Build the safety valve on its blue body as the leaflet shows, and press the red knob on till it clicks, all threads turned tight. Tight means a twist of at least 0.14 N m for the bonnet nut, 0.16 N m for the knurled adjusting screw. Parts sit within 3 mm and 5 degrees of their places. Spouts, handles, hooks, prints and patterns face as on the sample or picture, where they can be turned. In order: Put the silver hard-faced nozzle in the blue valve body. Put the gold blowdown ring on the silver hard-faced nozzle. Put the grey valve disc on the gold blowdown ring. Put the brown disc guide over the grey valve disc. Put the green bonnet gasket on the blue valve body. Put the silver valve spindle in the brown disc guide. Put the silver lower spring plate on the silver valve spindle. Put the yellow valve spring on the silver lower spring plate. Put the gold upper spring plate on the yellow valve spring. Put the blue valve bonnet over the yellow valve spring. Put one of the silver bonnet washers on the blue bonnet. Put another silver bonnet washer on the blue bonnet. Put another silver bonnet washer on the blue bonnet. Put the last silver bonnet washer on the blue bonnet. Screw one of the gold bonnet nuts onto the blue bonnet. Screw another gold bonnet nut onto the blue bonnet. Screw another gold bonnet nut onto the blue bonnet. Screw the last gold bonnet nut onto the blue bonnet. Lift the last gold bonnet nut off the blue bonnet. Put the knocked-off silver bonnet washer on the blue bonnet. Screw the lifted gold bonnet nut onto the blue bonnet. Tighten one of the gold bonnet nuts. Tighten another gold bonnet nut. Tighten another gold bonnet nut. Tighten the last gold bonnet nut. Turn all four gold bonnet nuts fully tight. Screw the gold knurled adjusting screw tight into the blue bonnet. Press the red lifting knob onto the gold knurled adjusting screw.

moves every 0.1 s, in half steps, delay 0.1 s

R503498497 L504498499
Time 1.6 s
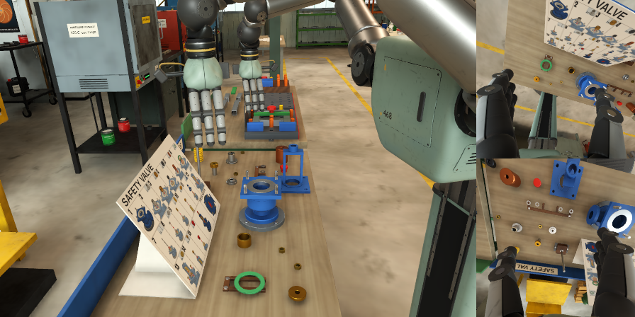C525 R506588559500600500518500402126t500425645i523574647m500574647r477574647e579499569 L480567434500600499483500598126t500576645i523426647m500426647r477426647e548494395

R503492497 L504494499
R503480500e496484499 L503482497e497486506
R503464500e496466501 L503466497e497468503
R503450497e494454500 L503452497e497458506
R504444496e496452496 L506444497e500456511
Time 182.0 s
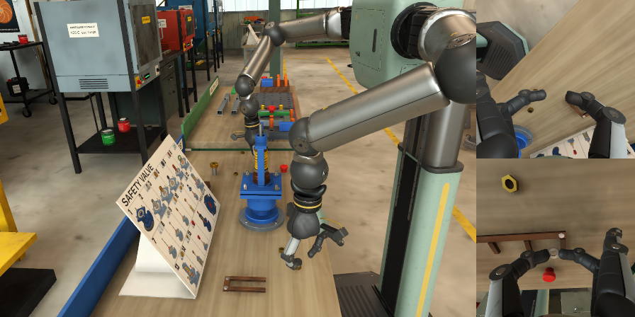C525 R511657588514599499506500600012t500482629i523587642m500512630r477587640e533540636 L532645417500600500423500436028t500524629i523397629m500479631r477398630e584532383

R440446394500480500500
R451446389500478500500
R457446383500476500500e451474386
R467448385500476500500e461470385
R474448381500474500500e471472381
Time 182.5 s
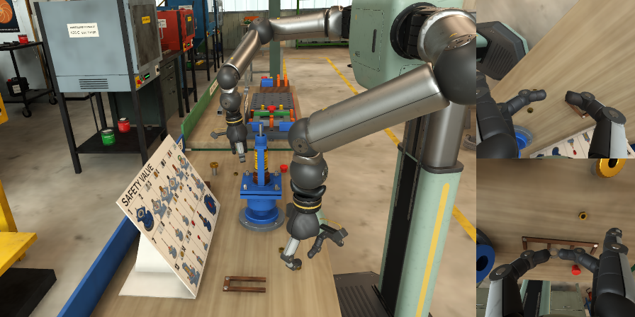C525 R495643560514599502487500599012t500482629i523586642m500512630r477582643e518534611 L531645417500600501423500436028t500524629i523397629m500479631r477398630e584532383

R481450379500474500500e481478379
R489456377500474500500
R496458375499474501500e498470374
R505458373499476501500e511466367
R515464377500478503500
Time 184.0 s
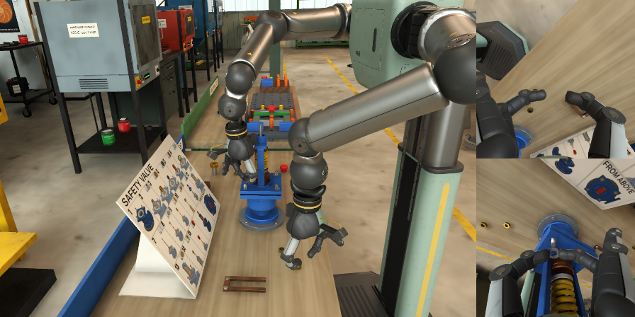C525 R498628489512599508448500585012t500482629i523586642m500512630r477582643e523527543 L531645417500600501423500436028t500524629i523397629m500479631r477398630e584532383

hold
hold
R503498506
hold
hold
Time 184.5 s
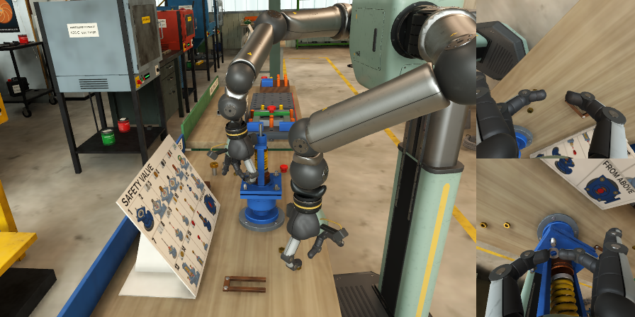C525 R498628489512599508448500585012t500482629i523586642m500512630r477582643e523527543 L532645417500600501423500436028t500524629i523397629m500479631r477398630e584532383

hold
R503500503
R500504500
R499506499
R499508499
R501508501
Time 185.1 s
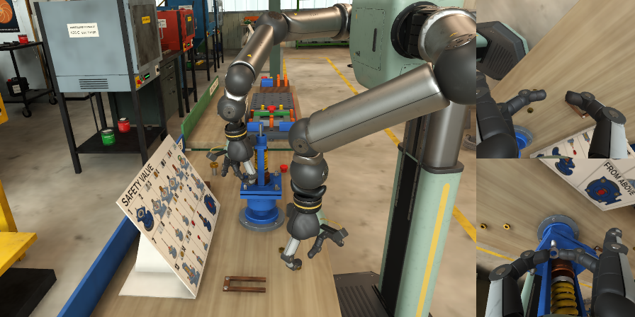C525 R497629488512599507448500585012t500482629i523586642m500512630r477582643e523528542 L532645417500600501423500436028t500524629i523397629m500479631r477398630e584532383

R503510503
R501510504
R503510503
R503510503
R503510503
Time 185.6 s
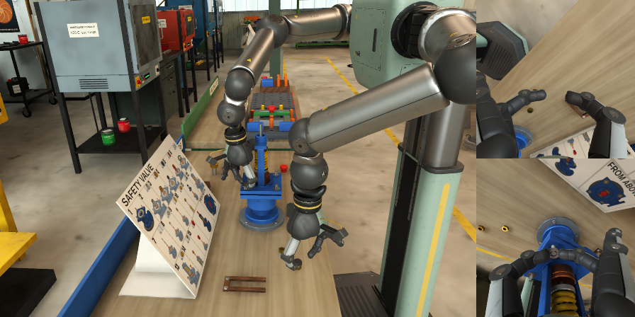C525 R497632488512599508448500585012t500482629i523586642m500512630r477582643e524530541 L532645417500600501423500436028t500524629i523397629m500479631r477398630e584532383

R503510503
R503508503
R503506503
hold
hold
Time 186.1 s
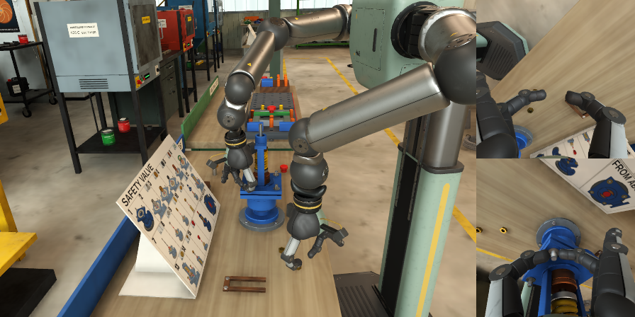C525 R497634488512599507448500585012t500482629i523586642m500512631r477582643e524532541 L532645417500600501423500436028t500524629i523397629m500479631r477398630e584532383

Rt500502500i500504497m500496498 L501498518501494501500
R503498503t500501500i500501499m500498499 L501500538503484503500
R501482504t500499500i500501500m500501500 L502516562506466506500
R497460508500504500500 L503536578507448510500
R493436524500508500500t500498500m500502500 L503554578507440513500
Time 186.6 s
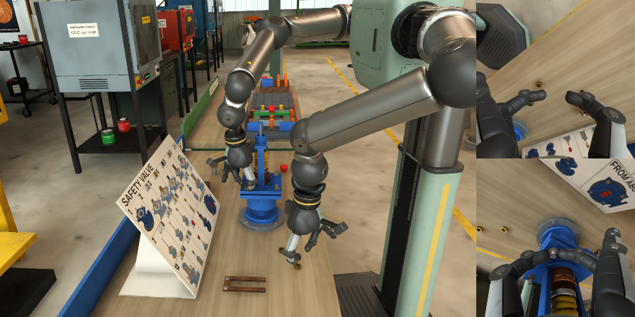C525 R497632488512599507448500585013t500482629i523585643m500512631r477582643e524531541 L532648426497600503436500423028t500524629i523397629m500479631r477398630e582533384

R489424546500514500500t500498500i500503498m500503500r500503499 L503558567507442513500
R487442579500520500500t500495500i500509494m500507500r500511493e469446580 L504550544506460509500
R485470609499524499500t500494500i500510493m500508500r500513492 L502536523503480506500
R489502624500528497500t500496500i500508494r500513491 L503518509
R491524626501534499500i500506495r500511492 L501504501
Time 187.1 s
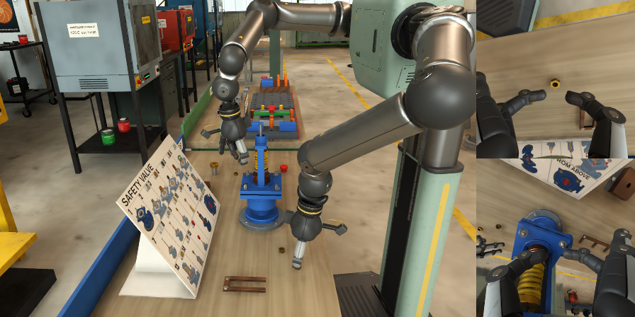C525 R493619507513599505464500593025t500477629i523594636m500519631r477592637e517518561 L532661438487599505468500405028t500524629i523397629m500479631r477398630e576542387

R492540622500536500500r500508494
R492548619500536500500i500504496m500501500r500505496
R494556617500538500500
R492560616500538500500t500501500i500503497 L503498503
R494564612500536500500i500505496
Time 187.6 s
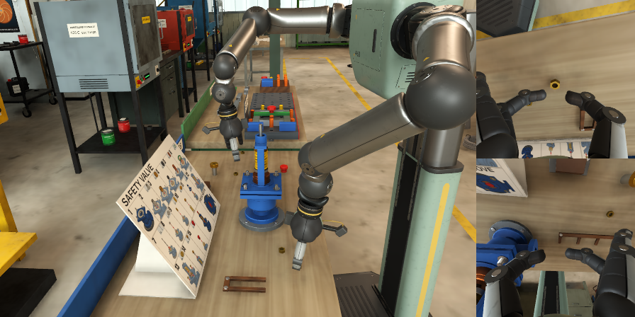C525 R492632540514599500497500600028t500476629i523595635m500522631r477602629e514525593 L532661438487599505468500405028t500524629i523397629m500479631r477398630e577543387

R495568613500534500500i500505496
R494566609500530500500i500504497
R493568607500528500500i500504496
R496566593500522500500i500504497
R497564583500516500500
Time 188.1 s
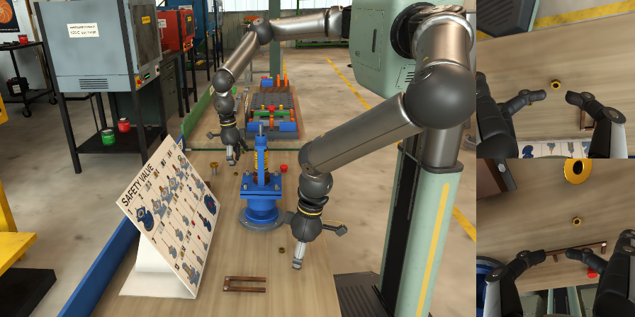C525 R490651569514599496527500596028t500477628i523599632m500522631r477602630e520535615 L532661439487599505468500405028t500524629i523397629m500479631r477398630e577543387

R498548555500510500500
R501534530
R501516510
hold
hold
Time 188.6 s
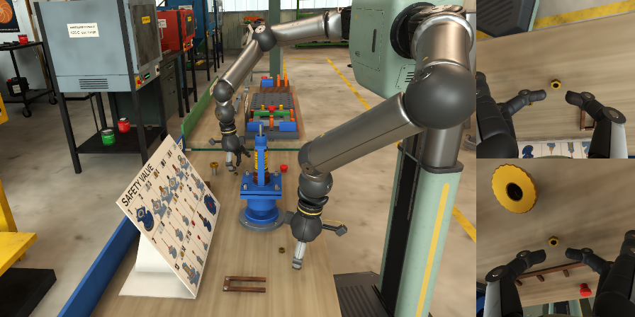C525 R489661579514599495532500595028t500477628i523602629m500522631r477602630e523542620 L532661439487599505468500405028t500524629i523397629m500479631r477398630e577543387

hold
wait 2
R501498499
R500498497
hold
hold
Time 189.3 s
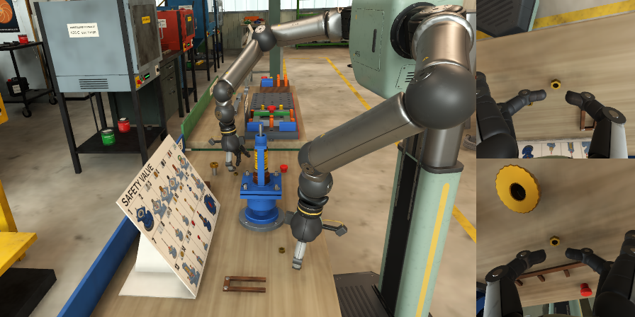C525 R489661579514599495532500595028t500477628i523602629m500522631r477602630e523542620 L532661439487599505468500405028t500524629i523397629m500479631r477398630e577543387

hold
R503514503
R503528503
R503532503
R501528501
R501516501
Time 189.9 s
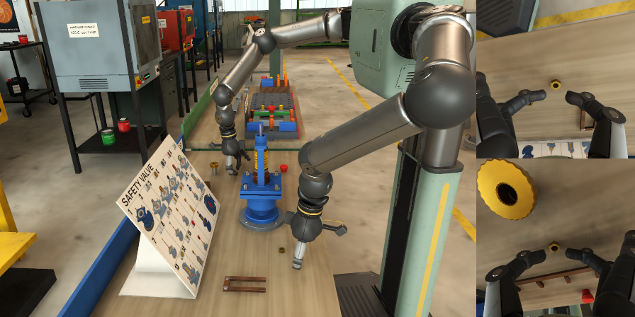C525 R489665579514599495532500595028t500477628i523602629m500522631r477602630e523545618 L532661439487599505468500405028t500524629i523397629m500479631r477398630e577543387

hold
hold
Rt500501501m500498500
Rt500505501m500495500
R501500501t500505500m500495500
Rm500495500
